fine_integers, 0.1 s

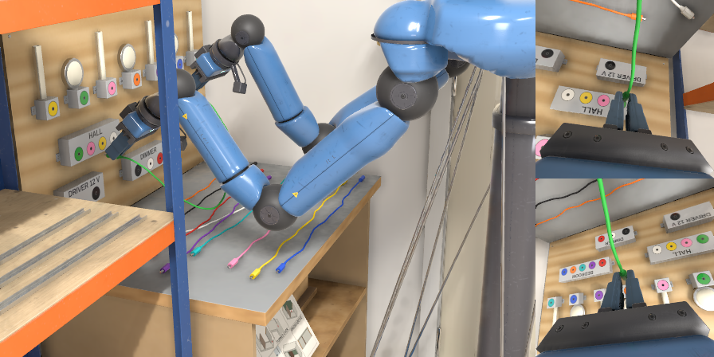R 642 31 323, 75 -11 -65, 14 99 0, 11. L 706 260 228, 73 0 -68, 0 100 0, 11. Base. Camera -216 1583 690, 37 -87 -32, -92 -39 -2
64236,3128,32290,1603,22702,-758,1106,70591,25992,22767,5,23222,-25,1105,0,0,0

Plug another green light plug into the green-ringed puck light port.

64028,6043,34831,530,22554,-209,0,73157,26018,22335,33,23377,44,0,3,-9,-3
